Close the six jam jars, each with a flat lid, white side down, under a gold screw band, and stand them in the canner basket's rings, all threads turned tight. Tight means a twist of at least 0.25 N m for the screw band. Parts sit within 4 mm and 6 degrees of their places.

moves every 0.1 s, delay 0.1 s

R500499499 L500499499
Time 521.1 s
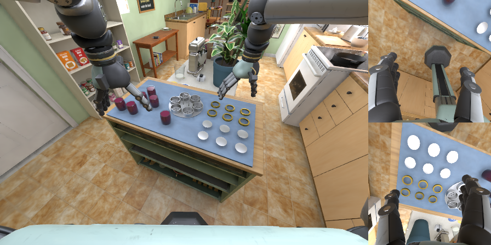C548 R563576365499600500400499501126t500425645i523574647m500574647r477574647e592495295 L456563328499600500600501498126t500576645i523426647m500426647r477426647e402482274

R500496499 L500496499
R500490498e498492502 L500490498e502491502
R500481498e498483502 L500481498e501482502
R500475498e498478502 L500475498e501477502
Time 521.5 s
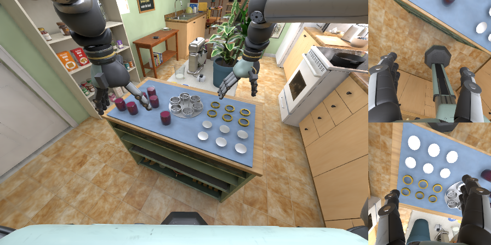C548 R563575365499600500400499501126t500425645i523574647m500574647r477574647e592495295 L456563327499600499600501498126t500576645i523426647m500426647r477426647e403482273

R500475498e497479502 L500476498e502478502
R500479499e498480502 L500479499e502479503
R500487499e499485503 L500487500e501484504
R500495499
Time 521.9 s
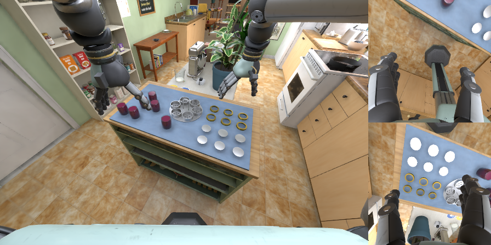C548 R563576365499600500400499501126t500425645i523574647m500574647r477574647e592495296 L456563328499600500600501498126t500576645i523426647m500426647r477426647e402482274

L500499499
hold
hold
hold
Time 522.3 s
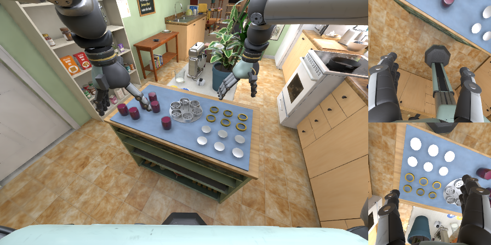C548 R563576365499600500400499501126t500425645i523574647m500574647r477574647e592495295 L456563328499600499600501498126t500576645i523426647m500426647r477426647e402482274

R502504495500498500500t500502500i500498500m500498500r500498500 L498503497498496496500t500497500i500503500m500503500r500503500
R504513492500496500500t500506500i500494500m500494500r500494500 L494507496494491491500t500494500i500506500m500506500r500506500
R506525488500493500500t500509500i500491500m500491500r500491500 L489513496491485485500t500491500i500509500m500509500r500509500
R508535483500489500500t500511500i500490500m500490500r500490500 L486516496488481482500t500489500i500510500m500510500r500510500
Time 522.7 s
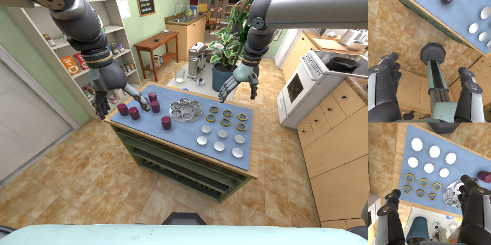C548 R564582363499600500400499495120t500430645i523568647m500568647r477568647e596497295 L454566327512599492599489511120t500570645i523432647m500432647r477432647e394489274

R509542479500487500500t500510500i500490500m500490500r500490500 L485518495487480480500t500490500i500511500m500511500r500511500
R511545477500486501500t500508500i500489500m500489500r500489500 L486518494488480480500t500492500i500511500m500511500r500511500e455552495
R513547475500485501500t500506499i500489499m500489499r500489499e528527500 L486518492487479479500t500494500i500511500m500511500r500511500
R512547476500485501500t500506499i500489499m500489499r500489499e528533501 L486518492487479479500t500494500i500504500m500504500r500504500
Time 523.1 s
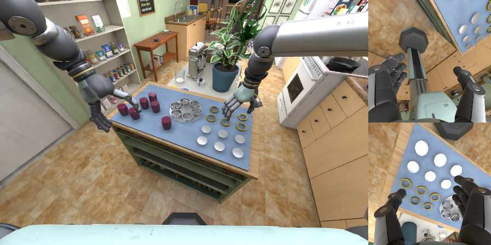C548 R569602353499600500403499475097t500440646i523555647m500555647r477555647e609506293 L449574324545587482583466544097t500560646i523445647m500445647r477445647e374510271

R512546477500486500500t500506500i500490500m500490500r500490500e524533501 L487518493487480480500t500494500i500504500m500504500r500504500e468556480
R513547476500486500500t500507499i500495500m500495500r500495500e522534500 L487519493487480480500t500496500i500500499m500500499r500500499
R512547477500486500500t500508499i500494500m500494500r500494500e521535499 L487519493488480481500i500505500m500505500r500505500
R513548476500485500500t500510500r500496500e522540497 L488520492488480480500t500502499i500501500m500501500r500501500
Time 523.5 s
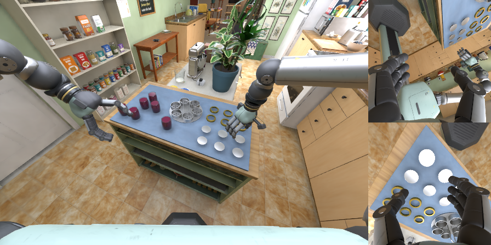C548 R574622344499600499411499455081t500447645i523546646m500546646r477546646e619521293 L444582322573566485554457573089t500555646i523449646m500449646r477449646e362533259

R512545477500486501500t500501500i500498500m500498500r500498500 L488519491487479480500t500498499i500501500m500501500r500501500
R511540479500487501500t500510500i500493500m500493500r500493500e514528495 L488518491487479480500t500497500i500502500m500502500r500502500
R509531484500490500500t500501500i500499500m500499500r500499500e508524498 L488519492488480480500t500486500i500507500m500507500r500507500
R506521489500494500500t500504500e505517498 L488519492488480480500t500498500i500499500m500499500r500499500e500528456
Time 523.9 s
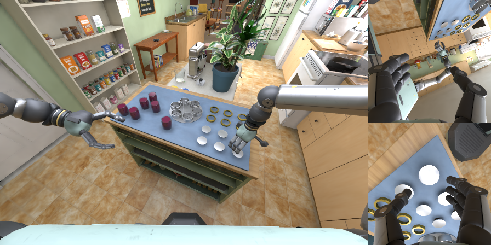C548 R578640336499600499421498439069t500454645i523540646m500540646r477541646e626534291 L439589320592539500516463592083t500552645i523452647m500452647r477452647e357552240

R504512494500496500500 L488519492488480480500t500499500i500498500m500498500r500498500e502519456
R502506496i500502500m500502500r500502500 L488519491488479480500e505514456
L489519490488479480500e507511459
L491518491488480481500e507505466
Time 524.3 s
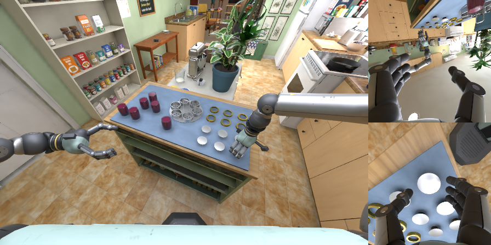C548 R579644334499600499423498436070t500455645i523543646m500543646r477543646e627536290 L434597318596513524478483596083t500551645i523450647m500450647r477450647e359559221

L493515493490484484500e505502477
L495510495493488488500e503500486
L497504497497493494500
hold
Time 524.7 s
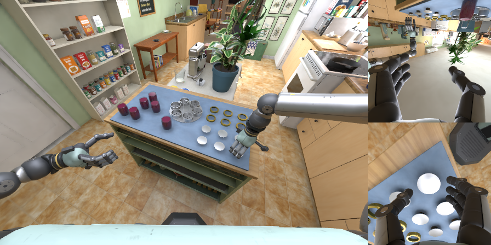C548 R579643335499600499423498436070t500455645i523543646m500543646r477543646e627536291 L431601316592500540460500592083t500551645i523450647m500450647r477450647e361559214

L501499499500500500500
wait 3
R501499498 L501498498
hold
hold
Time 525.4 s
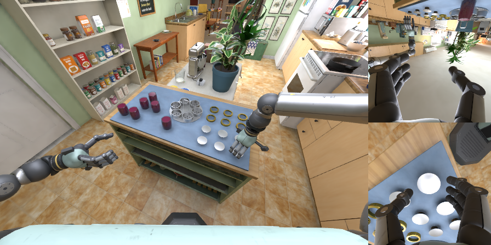C548 R579643334499600499423498436070t500455645i523543646m500543646r477543646e627536290 L431601316592500540460500592083t500551645i523450647m500450647r477450647e361559213

R501499499
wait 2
R502504499
R502508500
R502513500
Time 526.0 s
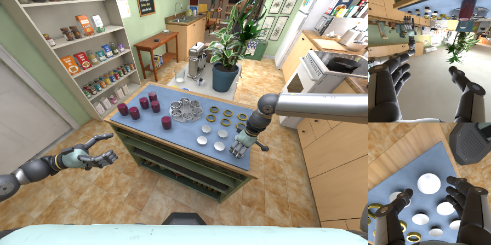C548 R580644334499600499423498436070t500455645i523543646m500543646r477543646e627537291 L431601316592500540460500592083t500551645i523450647m500450647r477450647e361559213

R501516500t500502500i500498500m500498500r500498500
R501513499t500505500i500495500m500495500r500495500
R501508499
Rt500505500i500495500m500495500r500495500e501508500
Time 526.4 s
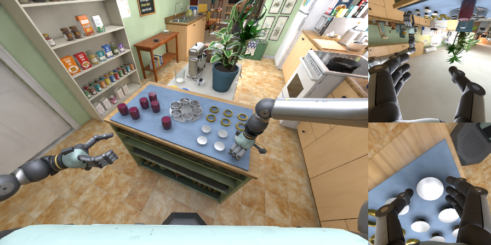C548 R580650335499600499423498436066t500457645i523540646m500540646r477540646e626540292 L431601316592500540460500592083t500551645i523450647m500450647r477450647e361559213

R500501498t500505500i500496500m500496500r500495500
Rt500501500i500499500m500499500r500499500
Rt500502500i500499500m500499500r500499500
Ri500499500m500499500
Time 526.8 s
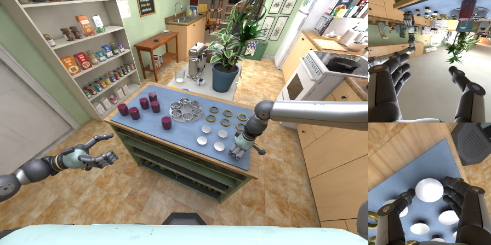C548 R580651335499600499423498436059t500461645i523536646m500537646r477536646e627542291 L431601316592500540460500592083t500551645i523450647m500450647r477450647e361559214

hold
R501498499500498500500
R501493499500491500500r500499500
R501488499500482500500m500498500
R500482499500474500500
R500478499500468500500t500502500
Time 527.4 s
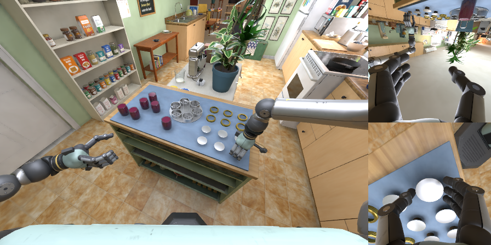C548 R580648334499600499436498423059t500461645i523536646m500537646r477536646e627539291 L431601316592500540460500592083t500551645i523450647m500450647r477450647e361559214

R500477500500466500500
R501477499499466500500
R501480499499471500500i500499500
R501485499500478500500
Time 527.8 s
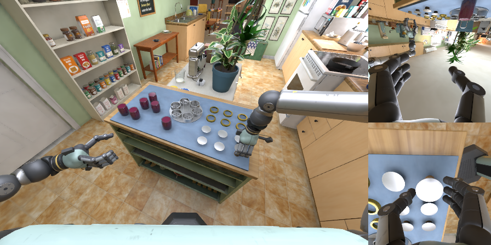C548 R580638335500600498480498402058t500461645i523536646m500537646r477536646e627534289 L431601316592500540460500592083t500551645i523450647m500450647r477450647e361559214

R500491499500487500500
hold
hold
hold
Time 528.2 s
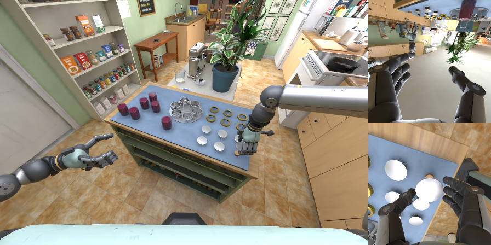C548 R580635335500600498497498400058t500461645i523535646m500537646r477536646e627533289 L431601316592500540460500592083t500551645i523450647m500450647r477450647e361559214

B502502501
B507507502
B515515505
B523524508
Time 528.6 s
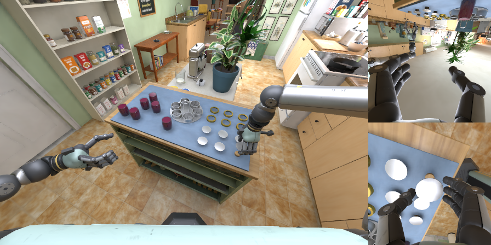C548 R579635335500600498496498400058t500461645i523535646m500537646r477536646e625533292 L431601317591500540460500591083t500551645i523450647m500450647r477450647e358560216

B531531510
B537538512
B541542513
B544546515
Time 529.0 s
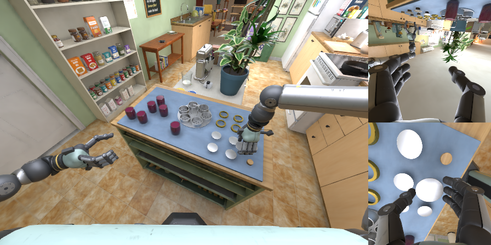C548 R579635335500600498496498400058t500461645i523535646m500537646r477536646e624533293 L431601317591500540460500591083t500551645i523450647m500450647r477450647e358560216

B545547515
B545547515
B544546515
B543545515
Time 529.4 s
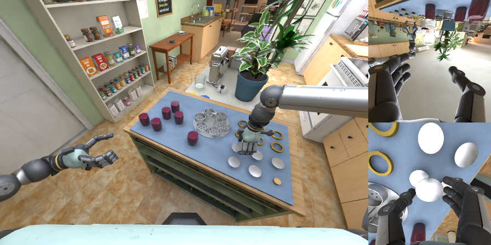C548 R580635335500600498496498400058t500461645i523535646m500537646r477536646e624533292 L431601316592500540460500592083t500551645i523450647m500450647r477450647e358559215

B539540513
B534535511
B528529509
B521521507
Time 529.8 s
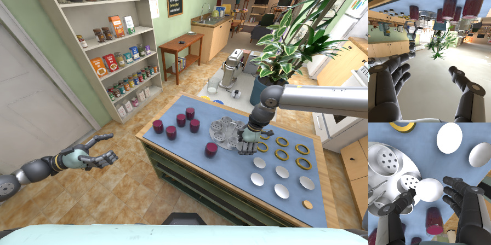C548 R580635334501600498496498400058t500461645i523535646m500537646r477536646e627533289 L432602316592500540460500592083t500551645i523450647m500450647r477450647e360559213

B513513505
hold
hold
hold
